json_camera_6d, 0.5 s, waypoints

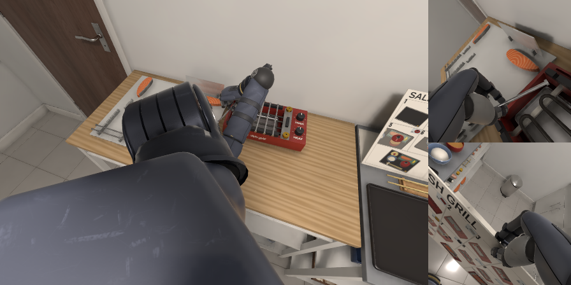R 462 438 81, -19 48 86, 89 45 -5, 0, tips 15 39 125, 22 54 125, 5 50 126, -12 46 121, -27 50 109. L 69 -145 798, 0 56 83, 85 44 -30, 0, tips 15 -39 124, 16 -55 125, 7 -44 65, -10 -43 57, -22 -42 52. Base. Head 73 56. Camera 696, 0 -56 -83
{"right": {"position": [0.462, 0.438, 0.081], "rotation": [0.413, -0.754, 0.511, 0.891, 0.451, -0.054], "gripper": 0.000, "thumb": [0.015, 0.039, 0.125], "index": [0.022, 0.054, 0.125], "middle": [0.005, 0.050, 0.126], "ring": [-0.012, 0.046, 0.121], "little": [-0.027, 0.050, 0.109]}, "left": {"position": [0.069, -0.145, 0.798], "rotation": [0.532, -0.704, 0.471, 0.847, 0.440, -0.298], "gripper": 0.000, "thumb": [0.015, -0.039, 0.124], "index": [0.016, -0.055, 0.125], "middle": [0.007, -0.044, 0.065], "ring": [-0.010, -0.043, 0.057], "little": [-0.022, -0.042, 0.052]}, "base": [0.000, 0.000, 0.000], "head": [1.266, 0.978]}

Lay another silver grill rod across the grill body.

{"right": {"position": [0.462, 0.438, 0.080], "rotation": [0.413, -0.754, 0.511, 0.891, 0.451, -0.054], "gripper": 0.000, "thumb": [0.014, 0.055, 0.119], "index": [0.020, 0.045, 0.121], "middle": [0.004, 0.045, 0.124], "ring": [-0.011, 0.043, 0.120], "little": [-0.027, 0.049, 0.109]}, "left": {"position": [0.161, -0.141, 0.811], "rotation": [0.310, -0.787, 0.533, 0.951, 0.256, -0.174], "gripper": 0.000, "thumb": [0.017, -0.046, 0.122], "index": [0.017, -0.047, 0.124], "middle": [0.007, -0.044, 0.064], "ring": [-0.010, -0.042, 0.057], "little": [-0.022, -0.041, 0.052]}, "base": [0.000, 0.000, 0.000], "head": [1.265, 0.978]}
